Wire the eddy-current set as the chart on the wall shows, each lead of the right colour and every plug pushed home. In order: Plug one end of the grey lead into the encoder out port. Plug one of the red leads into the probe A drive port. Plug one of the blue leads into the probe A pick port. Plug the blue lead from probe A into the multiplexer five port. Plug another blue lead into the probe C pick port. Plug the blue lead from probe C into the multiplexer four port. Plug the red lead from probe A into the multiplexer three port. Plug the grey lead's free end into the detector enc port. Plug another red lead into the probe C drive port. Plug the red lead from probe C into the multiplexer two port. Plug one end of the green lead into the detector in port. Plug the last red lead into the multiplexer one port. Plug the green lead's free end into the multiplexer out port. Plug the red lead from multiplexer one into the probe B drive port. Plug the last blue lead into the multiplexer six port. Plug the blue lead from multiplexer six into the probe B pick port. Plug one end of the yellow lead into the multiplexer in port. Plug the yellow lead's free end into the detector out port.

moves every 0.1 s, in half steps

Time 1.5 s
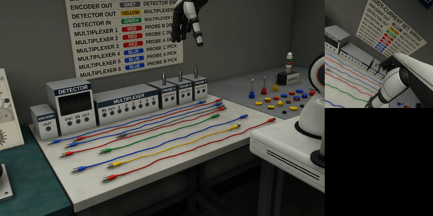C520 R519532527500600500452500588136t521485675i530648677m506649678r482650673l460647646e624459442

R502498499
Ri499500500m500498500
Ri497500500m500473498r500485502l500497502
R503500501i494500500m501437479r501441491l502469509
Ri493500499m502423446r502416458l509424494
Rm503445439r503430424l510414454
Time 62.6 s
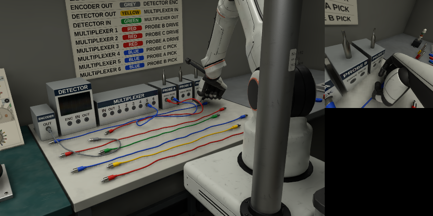C520 R539612589466591526557498582010t524544654i525589657m509562605r486557594l470555585e554486468

R500484494510532498500
R497486493510534498500
R498486490507534497500
R501490487505534496500
R501492487503536497500
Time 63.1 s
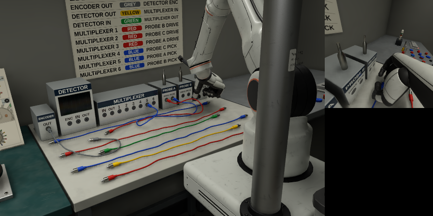C520 R540608588478588542579491560010t524544654i525589657m509562605r486557594l470555585e547485465

R500496485501536497500
R500498483499536498500
R500498485497536499500
R500498485496536500500
R500498485496534502500
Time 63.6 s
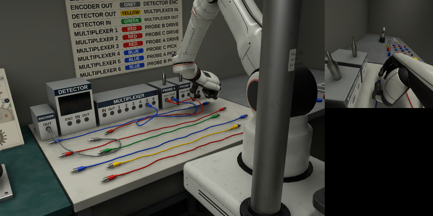C520 R541607584494588546595490530010t524544654i525589657m509562605r486557594l470555585e540488467

R501498487497534503500
R499500487495534504500
R499500487494534507500
R501500487493534509500
R501500487495530509500
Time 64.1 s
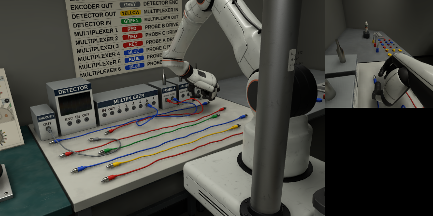C520 R541607581504590543600496498010t524544654i525589657m509562605r486557594l470555585e536493470

R500500489494524507500
R499500492495516504500
R500498496
hold
hold
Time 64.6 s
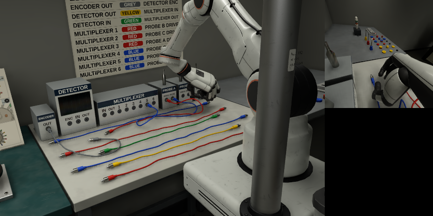C520 R541607579506591540599499486010t524544654i525589657m509562605r486557594l470555585e535496472

hold
hold
R502504506501514502500t500498500i500502500
R505510511501526502500
R504514516500530500500
R503512514500530500500
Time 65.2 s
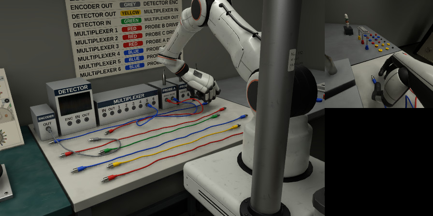C520 R542610582513591538595500468013t524543654i525591657m509562605r486557594l470555585e534503476

R503512514500530500500
R503514514500530500500
R505524511500526500500
R504534509502522499500
R504530505502512499500
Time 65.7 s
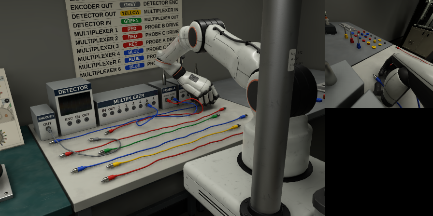C520 R543616584522592533584499445013t524542654i525591657m509562605r486557594l470555585e532524485

R502518499
R501506497
hold
Rt500499501
hold
Rt500503501i500498501
Rt500505500i500496500
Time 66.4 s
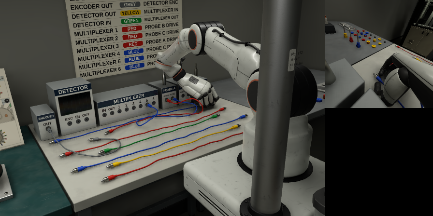C520 R543617585522591534584500445011t525544654i525590656m509562605r486557594l470555585e532526485

Ri500495500
Ri500495500
Ri500496501
Rt499502501i500496501
Rt499502501i500496501
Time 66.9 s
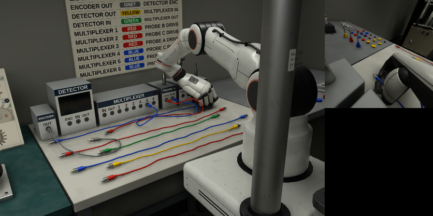C520 R543617585522591534584500445003t525548654i525583657m509562605r486557594l470555585e532526485

Rt499503500i500495500
Rt499499500i500499500
Rt500501499i501498499m499500499r500500499l500501499
Rt500504498i501497497m500499495r500500496l501500496
Rt500505498i500496497l501501496
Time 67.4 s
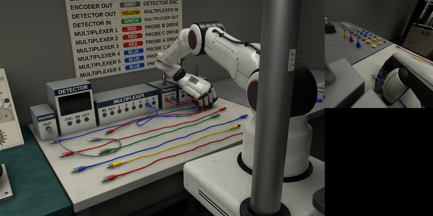C520 R543617585522591534584500445000t525550653i526580655m509562602r486557591l470555582e532526485

Ri500496498m500500495r500500496l501501496
Rt500504499i500496499m500500495r500500496l501501496
Rr500500496
Rt500504499m500500496r500501496l500501497
Rt500505499m500500496r500501496l500501497
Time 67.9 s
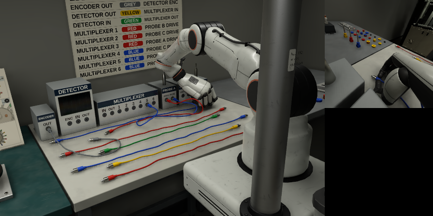C520 R543617585522591534584500445000t525551653i526579655m509562596r486557586l470557577e532526485

Rm500500496r499501496l500501497
R502498499t501506498i501495498m500501496r499501496l500501497
R504484498500494500500t501507498i501493498
R506468498500488500500t501506498i501494498m500502498r500502498l500501498
R508460499500478500500m500502498r500502498
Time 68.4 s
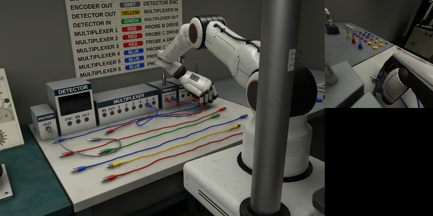C520 R544613585520591535587500451000t525552654i526579656m509563590r486559581l469559573e533521484

R514468497500470500500i501494497l500501499
R518478497500466500500t501507497i501493496r499502499
R520482496500466500500
R521482498500466500500t501509497i502492496
R523482497500466500500
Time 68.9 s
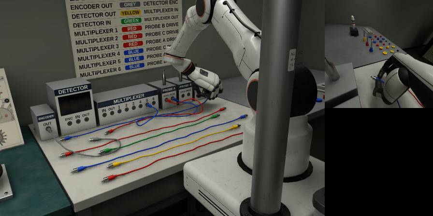C520 R548608585507591540598500482000t525552654i526579656m509565589r485561580l469560572e537502476

R524484497500466500500
R524486497500466500500
R523486499500466500500
R524488501500468500500
R524488501500468500500
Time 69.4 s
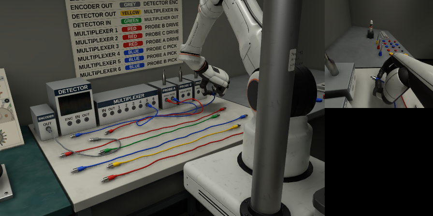C520 R554605585494592540599500515000t525552654i527579657m509565589r485561580l469560572e545489469

R525490503500466500500
R517494510501466502500
R509500516501466502500
R501504519500466500500
R496508517500468500500
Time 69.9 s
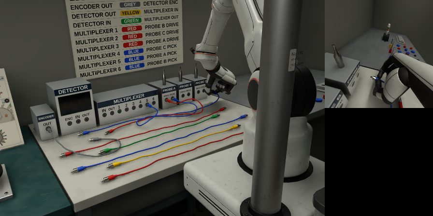C520 R556606589481592535589500546000t525552654i527579657m509565589r485561580l469560572e552485467

R493508516503472501500
R494506511503480501500
R498502505502490499500
Rt501507497i500493497
Rt501504498i500495498r500500499
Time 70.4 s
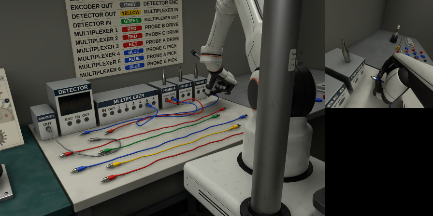C520 R554607591477592533582500557000t525552654i526579657m509565589r485561580l469560572e554485467

Rt501503498i500496498
Rm500499501r500500501
Rr500500501l501499501
R496498506498498501500
R487496522496496500500
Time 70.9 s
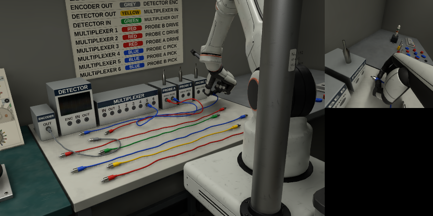C520 R554607592477592533582500557000t525552654i526579657m509564590r486561580l469559573e554486468

R483496533497496497500
R480498530497496497500
R484496524
R490496517t501505498i501496498r500500499
R493496509t501504498l500500499
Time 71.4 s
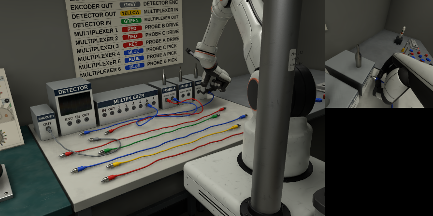C520 R549607600478593529580501559000t525552654i526579657m509564590r486561580l469559573e552491472

R494496507
R493496505
Rt501505498i501495498l501500500
R498496501t501506497i501494497
Rt501507497i501493497
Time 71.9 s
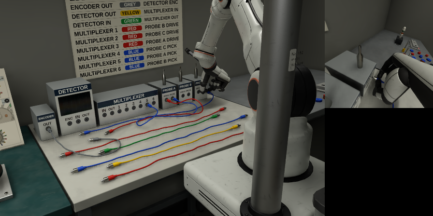C520 R549607601478593529580501559000t525552654i526579657m509564590r486561580l469559572e552492473

Rt501508496i501493496
Rt502509496i502492496m500501499
hold
hold
R497496499502500499500
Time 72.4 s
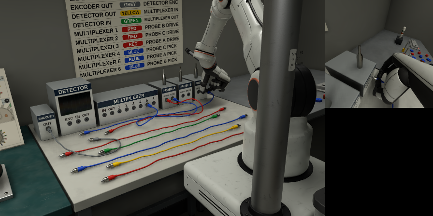C520 R549607601478593530581501559000t525552654i527579657m509565589r486561580l469559572e552492473

Rt502510496i501490495m500499501
R496496502t502516492i502485491
R495496504t503518491i503483490
R493496505t504519490i504482490
R493494505
